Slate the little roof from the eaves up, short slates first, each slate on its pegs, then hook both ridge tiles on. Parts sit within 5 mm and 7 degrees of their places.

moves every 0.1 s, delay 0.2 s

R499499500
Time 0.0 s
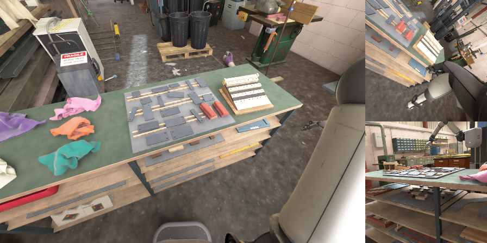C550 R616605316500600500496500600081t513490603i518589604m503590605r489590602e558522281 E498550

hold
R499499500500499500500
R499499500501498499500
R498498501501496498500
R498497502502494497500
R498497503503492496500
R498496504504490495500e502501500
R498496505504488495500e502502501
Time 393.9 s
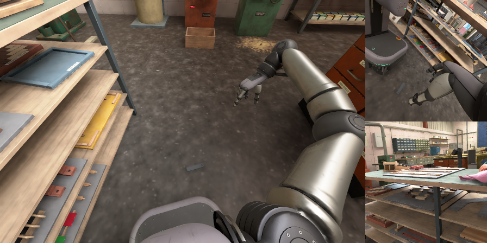C553 R562597347503597474402499483055t513494604i512586605m506536562r492534555e589565293 E486553

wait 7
Re500494499
Re500489498
Re499486499
Re499486497
Re498485498
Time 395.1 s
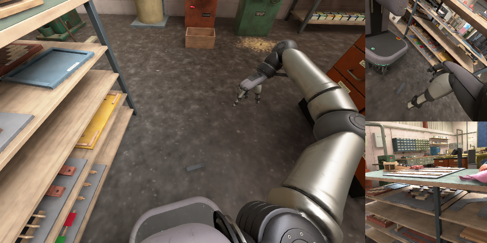C553 R562597347503597474402499483060t513489603i512587604m506536562r492534555e589564292 E486553

Re497484499
Re496483499
Re495482499
Re494482500
Rt500507501i500496501e494483499
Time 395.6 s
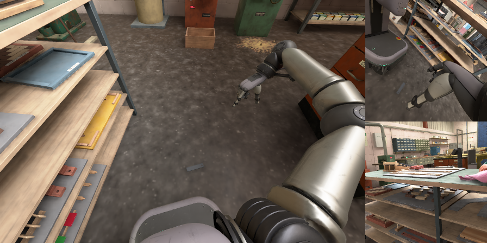C553 R562598347503597474402499482060t513489603i512587604m506536562r492534555e588558292 E486553

R499502499501502500500t500511499i500490497
R498505498501505500500t500514493i500488491
R496511498502509500500t500513488i500491490
R495516497502512500500t500511488i501492488
R493522496503516500500t500508494i500494496
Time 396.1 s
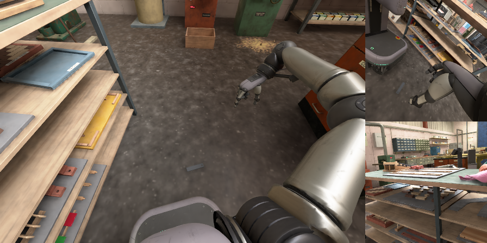C553 R562598347503597475401499485044t513500603i512576604m506536562r492534555e586552291 E486553

R491527495503520500500t499503500i500496499
R489532495504522500500t500498500i500500498
R488535495504523500500t500502498i500499497
R486539494504522500500
R485542493504522500500i500497499
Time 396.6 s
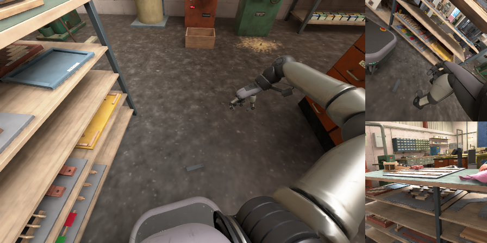C553 R559608345497598478400499508029t513510593i513568594m506536562r492534555e594556284 E486553

R483545493505521499500i500499500
R483547493504521499500t500505499i500495499m500500499r500500499
R482548493504521499500t500501500i500499500m500500501r500500501
R482550492504520499500t500502500i500497500m499500500r500500499
R481551492504520498500t501498500i500501501r500500501
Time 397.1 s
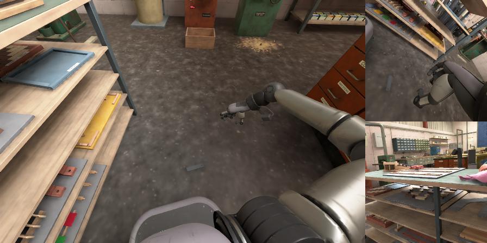C553 R552626343493599486408499539025t513514591i513565591m506536562r492534555e600566275 E486553

R481551492504520498500t500498500
R481552493503520498500
R481553493503519498500i500501500
R481551493503518498500
R482546492503516499500e436458572
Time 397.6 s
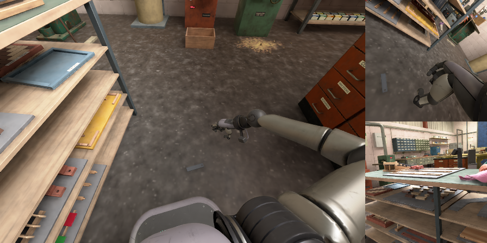C553 R545648340492599492423499564024t513514590i513564592m505536562r492534556e601569275 E486553

R483544493503516499500e424474572
R484546494503518498500
R483550495503519497500
R482552494503520496500
R481553493503519497500
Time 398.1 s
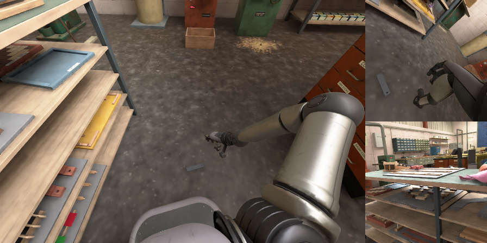C553 R538668337493600497441499581025t513513590i513565592m505536562r492534556e577557301 E486553

R481555493503519497500
R481557492502517497500
R480560492501514497500
R480562492501510498500
R480563492
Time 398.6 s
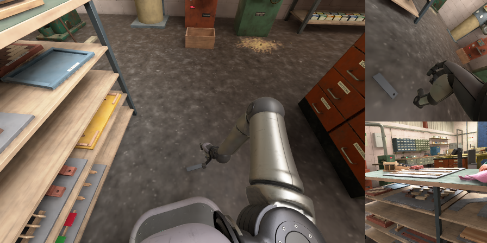C553 R530694335498600502467498594025t513513590i513565592m505536562r492534556e552580314 E486553

R483561493
R486556494
R490547496
R493535497
R497523498
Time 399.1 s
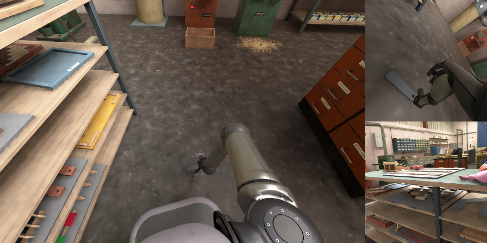C553 R523717332500600502473498596025t513513590i513565592m505536562r492534556e543601309 E486553

hold
R499504500
hold
hold
hold
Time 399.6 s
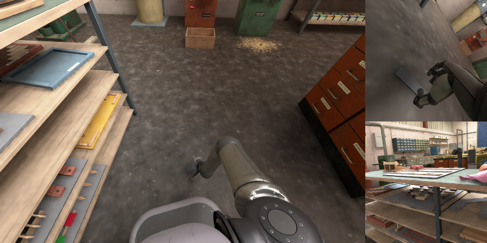C553 R521727331499600502473498596025t513513590i513565592m505536562r492534556e540611304 E486553

hold
hold
R501499501
R502499501
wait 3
R499507500
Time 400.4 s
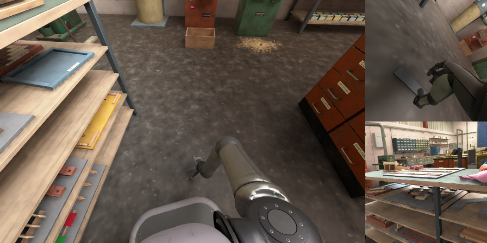C553 R522727332499600502473498596025t513513590i513565592m505536562r492534556e540611304 E486553

R499515500
R499522500
R500523500
R500520500
R500516500
R500511500
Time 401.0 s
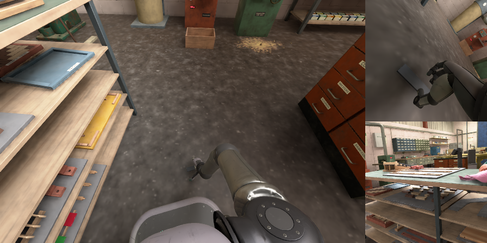C553 R521733332499600502473498596025t513513590i513565592m505536562r492534556e539617299 E486553

R500508500
R500505500
R500503500
hold
R500500500
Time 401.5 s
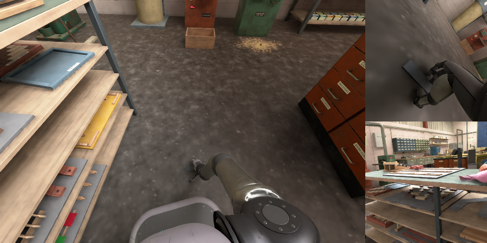C553 R521738332499600502473498596025t513513590i513565592m505536562r492534556e537623294 E486553

hold
hold
R500501500
hold
hold
hold
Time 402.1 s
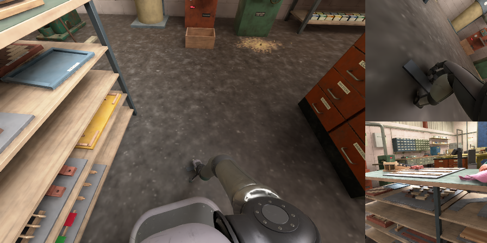C553 R521739332499600502473498596025t513513590i513565592m505536562r492534556e537624293 E486553

Rt501501500
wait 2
Rt501504500i501495500
Ri500495500
hold
R500501499t500503500i500495500
Ri501495500
hold
Rt500503500i500495500
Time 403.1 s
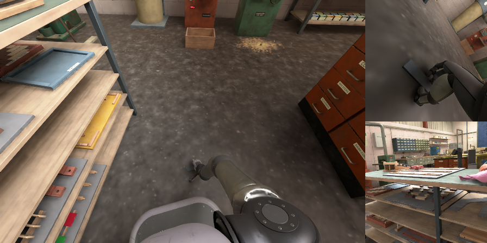C553 R521739332499600502473497596019t514517590i514560591m505536562r492534556e537624293 E486553

Rt500504500i500495500
Rt501503500i500500501
Ri500497499r500500499
Rt500507498i501493497m501500498r500500497
Rt501510497i502489495m501500497
hold
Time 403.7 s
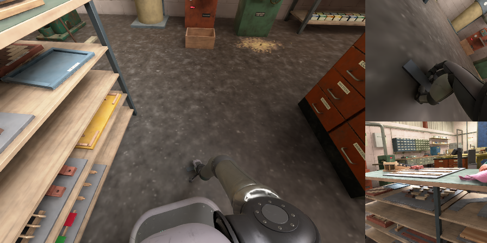C553 R521739332499600503473497596014t514520590i514557591m505536562r492534555e537624293 E486553

Rt501511497i502487495m500500497r500500498
Rm500500497r500500498
Rr500500498
hold
Rm500500497r500500498
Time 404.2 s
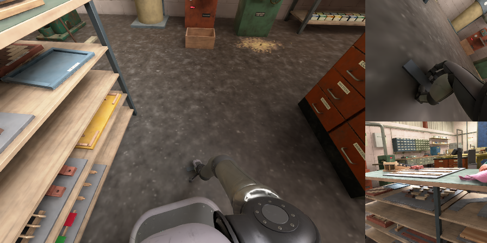C553 R521739332499600502473498596014t514520591i514556592m506536557r492534552e537624293 E486553

hold
hold
R500500499m500501498r500501498
R500497499
R500494499
R500490500
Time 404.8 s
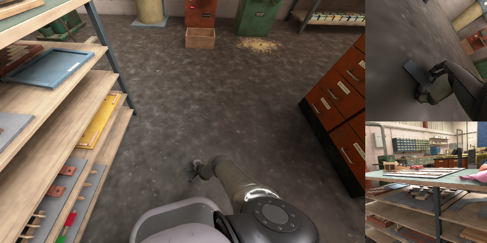C553 R521739332499600502473498596014t514520591i514556592m506537553r492534549e537624293 E486553

R500487501t500511495r500501499
R500487500
R500486500
R500486500
R500489500
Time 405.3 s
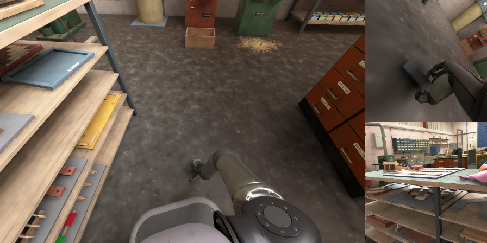C553 R521735332499600502473498596014t514520591i514556592m506537553r492536547e538620297 E486553

hold
hold
hold
hold
R500494500
R500489500
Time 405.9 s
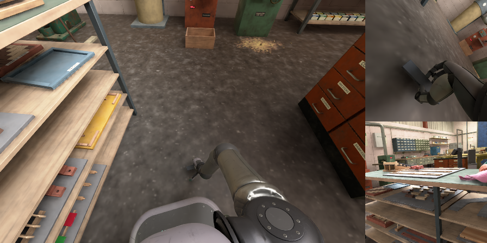C553 R521732332499600502473498596014t514520591i514556592m506537553r492536547e539616300 E486553

R500479501
R500470502e509471519
R500459503e512461523
R501450503
R501441504500499500500
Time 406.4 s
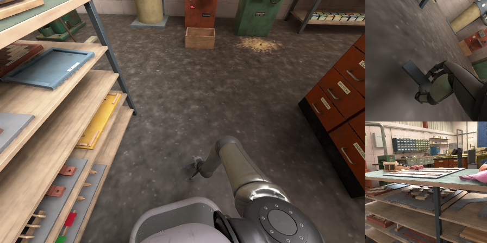C553 R522725332500600502473498596014t514520591i514556592m506537553r492536547e540610304 E486553

R501435504499496500500
R501432505499492500500
R501432505500488500500
R501434505500484500500
R501437505500482499500
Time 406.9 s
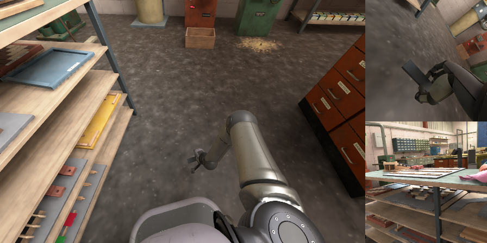C553 R522700334499600502468498595014t514520591i514556592m506537553r492536547e546587313 E486553

R502438505500481499500
R501439505500481499500
R502438505500480500500
R501438505500480500500
R502438505500480500500
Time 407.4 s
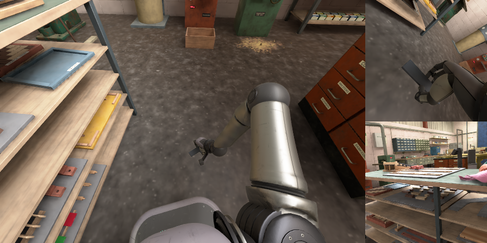C553 R523674336500600502445498583014t514520591i514556592m506537553r492536547e553561313 E486553

R501438505500481499500
R502438505500481499500
R501438506500481500500
R501438506501480500500
R502439506501480500500e556517458
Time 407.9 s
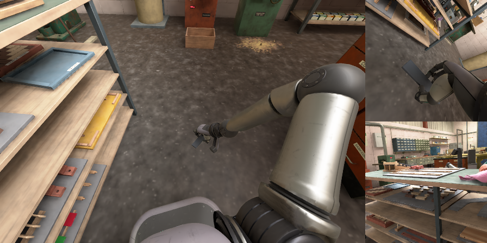C553 R523648338499600502424498564014t514520591i514556592m506537553r492536547e568542301 E486553

R502440505501480499500e542519466
R501441505500479499500e529517476
R501442504500479500500
R501444504500478500500
R501446504500478500500
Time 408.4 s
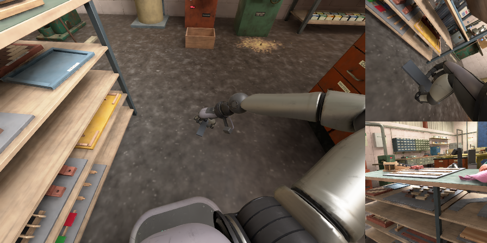C553 R524623341499600503408498540014t514520591i514556592m506537553r492536547e589546284 E486553

R501449504500477500500
R501453503500477500500
R500457503500477500500
R500463502500479500500
R500468502500481500500
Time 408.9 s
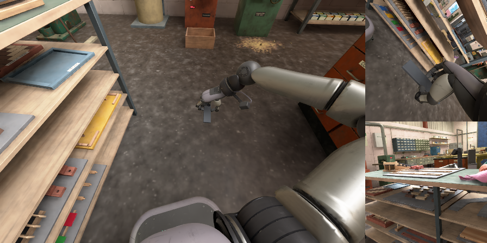C553 R524602343498600503400498508014t514520591i514556592m506537553r492536547e591547283 E486553

R500475502500485500500
R500481501500490500500
R499488501500494500500
hold
hold
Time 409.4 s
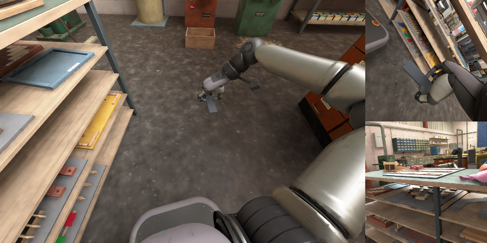C553 R525591344497600503401497485014t514520591i514556592m506537553r492536547e587544286 E486553

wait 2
R500497499
R500494499e501496499
R500490499e501492499
R499486500e501487500
R499482500e500483500
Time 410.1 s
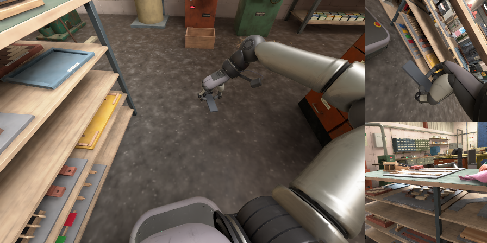C553 R525590344497600502401497484014t514520591i514556592m506537553r492536547e586543286 E486553

R499478500e500479500
R500474499e500475499
R500469499e500473499
R500467499e500472499
R499468500e500472500
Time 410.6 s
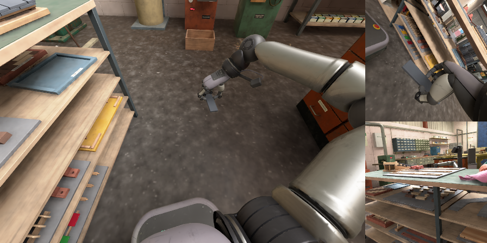C553 R524590344497600502401497484014t514520591i514556592m506537553r492536547e586543286 E486553

R499469500e500472500
R499472500e500472500
R500471499e500472499
R500473499e500473499
R499474499e501475499
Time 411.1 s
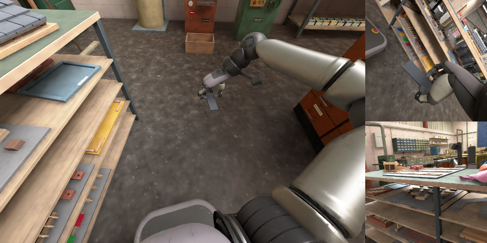C553 R524588344497600502401497484014t514520591i514556592m506537553r492536547e586543286 E486553

R499473499e501475500
R499472500t499511495e501473500
R500470500e500471500
R500471500e500471500
R499471499e500472500
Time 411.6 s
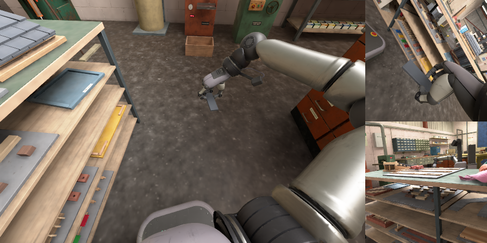C553 R524588344497600502401497484014t514520591i514556592m506537553r492536547e586543286 E486553

R499472499e500473500
R499472499e500474500
R499473499e500474500
R499473499e500474500
R499473499e500474500
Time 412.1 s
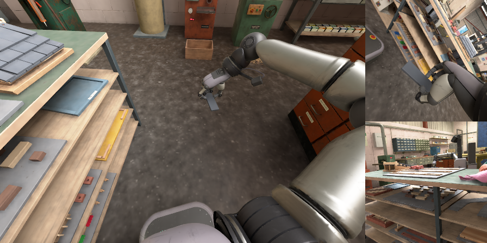C553 R524588344497600502401497484014t513521591i514556592m506537553r492536547e586543286 E486553

R500473500e500474500
R500473500e501474500
R500472500e501473500
R499471499e501472500
R499470499e500471499
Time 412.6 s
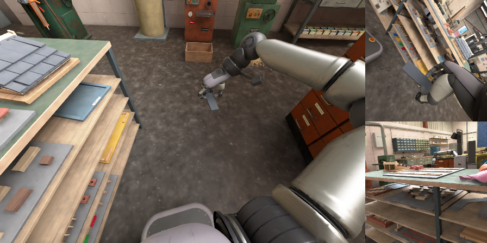C553 R525588344497600502401497484014t513521591i514556592m506537553r492536547e586542286 E486553

R499471499e500472499
R499471499e500473499
R499473499e500474500
R499473499e500474500
R499473499e500474500
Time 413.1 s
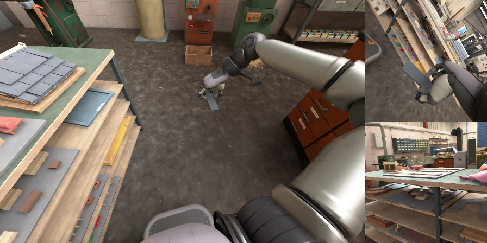C553 R525588344497600502401497484014t513521591i514556592m506537553r492536547e586543286 E486553

R499473500e500474500
R499473500e501474500
R499471499e501473500
R500470499e501472499
R500471499e500472499
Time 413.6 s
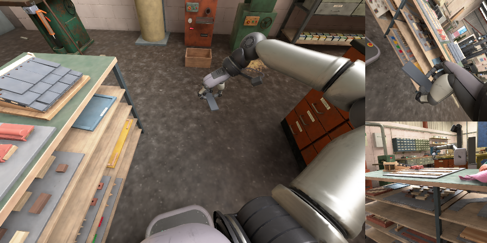C553 R524588344497600502401497484014t513521591i514556592m506537553r492536547e586543286 E486553

R500472499e500473499
R499473499e500474500
R499474499e501474500
R499476499e501474500
R499480500e501476500
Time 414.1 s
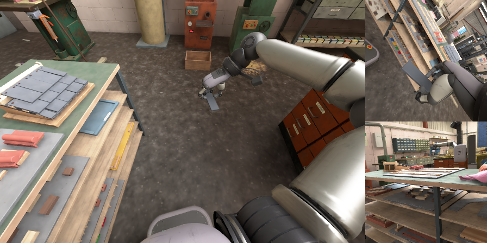C553 R525588344497600502401497484014t513521591i514556592m506537553r492536547e586543286 E486553

R499484499e501482500
R499488499e501488500
R499492499
Rt502511495
hold
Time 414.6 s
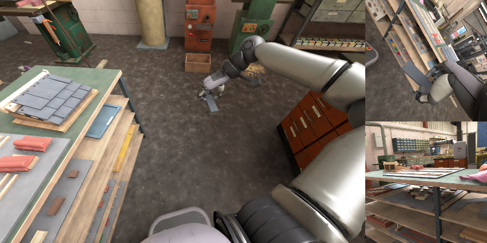C553 R525590344497600502401497484014t513521591i514556592m506537553r492536547e586543286 E486553

hold
hold
B502500505
B506500514
B510500524
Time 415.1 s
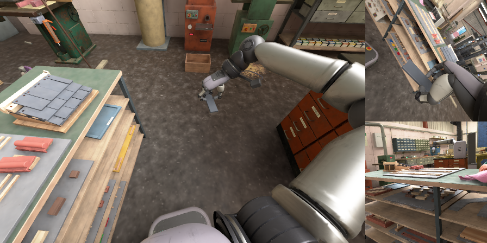C553 R524590344497600502401497484014t514520591i514556592m506537553r492536547e586543286 E486553

B514500533
B518500542
B521499550
B524500557
B527500564
